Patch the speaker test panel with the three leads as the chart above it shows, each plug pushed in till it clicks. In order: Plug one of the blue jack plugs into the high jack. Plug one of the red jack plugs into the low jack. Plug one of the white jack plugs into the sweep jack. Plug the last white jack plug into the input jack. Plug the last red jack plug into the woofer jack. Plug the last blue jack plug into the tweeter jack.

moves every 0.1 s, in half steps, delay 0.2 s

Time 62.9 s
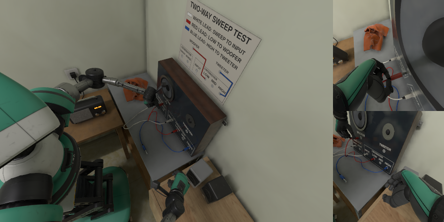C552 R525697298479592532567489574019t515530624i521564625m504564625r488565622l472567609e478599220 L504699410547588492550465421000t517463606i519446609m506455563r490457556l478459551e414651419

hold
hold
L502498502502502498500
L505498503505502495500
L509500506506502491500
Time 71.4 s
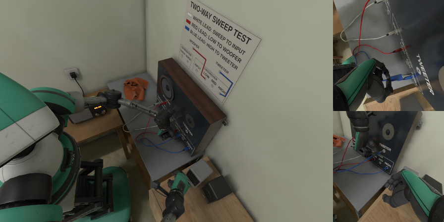C552 R525697298479592532567489574019t515530624i521564625m504564625r488565622l472567609e478599220 L529699352559570460543430442000t517464607i520447608m507455563r490457556l478459551e440666395

hold
hold
L504500501502498500500
L509498504502496500500
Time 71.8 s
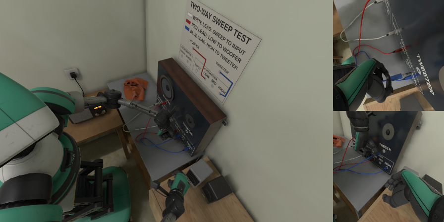C552 R525697298479592532567489574019t515530624i521564625m504564625r488565622l472567609e478599220 L529699352559570460543431442000t517464607i519447608m507455564r490457556l478459551e440666395

L513498506502494500500
L516498507
L516498507
L516496507
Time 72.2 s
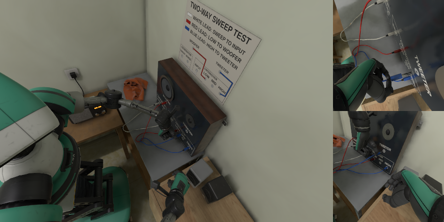C552 R525697298479592532567489574019t515530624i521564625m504564625r488565622l472567609e478599220 L531699353560570462544431442000t517464607i519447608m507455564r490457556l478459551e441666394

L514496508500500498500
L514496508503500495500
L512496508506500489500
L511494506509498484500
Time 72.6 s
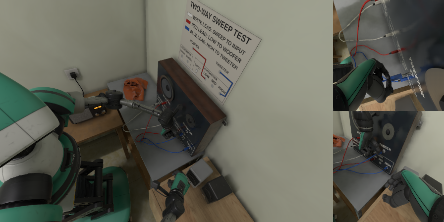C552 R525697298479592532567489574019t515530624i521564625m504564625r488565622l472567609e478599220 L534699354561570462544431443000t517464607i519447608m507455564r490457556l478459551e442665393

L511494506511498484500
L516492509509498484500t501494497
L518494511506500491500t501493496i501507496m500500499
L521498512503500495500t501492496
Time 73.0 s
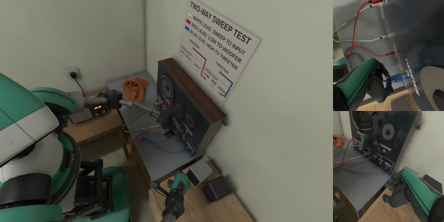C552 R525697298479592532567489574019t515530624i521564625m504564625r488565622l472567609e478599220 L537698355568566467537431438000t517464607i519447608m507455564r490457556l478459551e441665394

L523498512t502491496i502509495
L525496516t502490495i502510494
L523496516t502490495
L521496514i501511493
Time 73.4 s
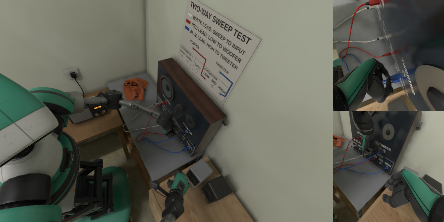C552 R524697298479592533567489574019t515530624i521564625m504564625r488565622l472567609e478599220 L539697356570564468535431437000t517463606i519446608m507455563r490457556l478459551e442665393

L516496511
hold
hold
L507496505
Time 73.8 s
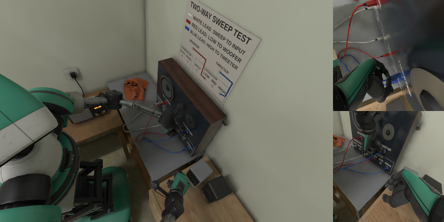C552 R524697298479592533567489574019t515530624i521564625m504564625r488565622l472567609e478599220 L540697357570564468535431437000t517463606i519446608m507455563r490457556l478459551e443665393

L500496502t501496497i501504496m500500502r500501502l500500501
L498498500t500506500i499491499m500501504r500501504l501502505
L496496499t499514500i498483499m500501509r500503507
L492492501t499515501i498482500m500501506r500502507l501502506
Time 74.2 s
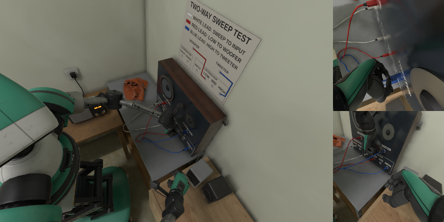C552 R525697298479592532567489574019t515530624i521564625m504564625r488565622l472567609e478599220 L540697357570564469535431437000t517463606i519446609m507455563r490457556l478459551e442665393

L486488503i499489500m500500506r500501505
L474480505502504500500t500504500m500500504r500500502l500500503e488492523
L459470499504510499500r500500502
L439462491510520498500
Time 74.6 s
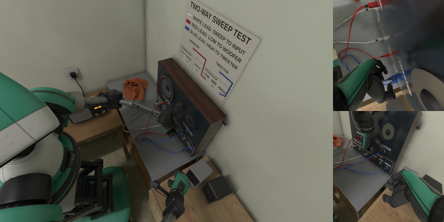C552 R525697298479592532567489574019t515530624i521564625m504564625r488565622l472567609e478599220 L539696358570564469535431437020t516477607i517428607m507457571r490460564l479461558e441665394

L419460481517532495500
L401462470525546491500
L389466462531556490500e441480554
L393472461531558490500e444474549
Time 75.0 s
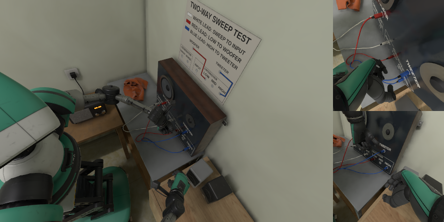C552 R525697298479592532567490574019t515530624i521564625m504564625r488565622l472567609e478599220 L527689356567565464525435428021t517478606i517428607m507457574r490460566l479461559e435664401

L408476464529552491500e452476539
L432484474521540494500
L458490481514526497500
L480496492506514499500
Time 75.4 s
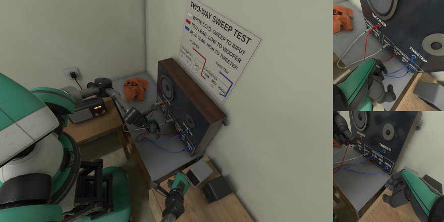C552 R525697298479592532567489574019t515530624i521564625m504564625r488565622l472567609e478599220 L506683349557569454490451414021t517478606i517428607m507457574r490460566l479461559e424659411

hold
hold
hold
hold
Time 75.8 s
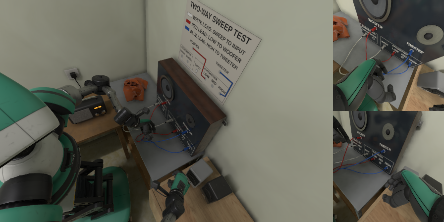C552 R525697298479592532567489574019t515530624i521564625m504564625r488565622l472567609e478599220 L500682346552570452479456413021t517478606i517428607m507457574r490460566l479461559e421658413

hold
hold
hold
hold
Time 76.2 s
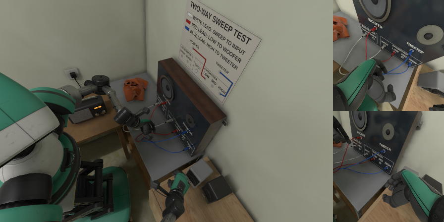C552 R525697298479592532567489574019t515530624i521564625m504564625r488565622l472567609e478599220 L500682347552570452479456413021t517478606i517428607m507457574r490460566l479461559e421658413

hold
hold
hold
hold
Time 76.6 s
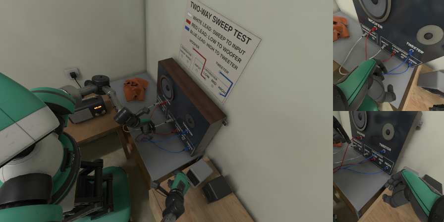C552 R525697298479592532567489574019t515530624i521564625m504564625r488565622l472567609e478599220 L500682347552570452479456413021t517478606i517428607m507457574r490460566l479461559e421658413

done
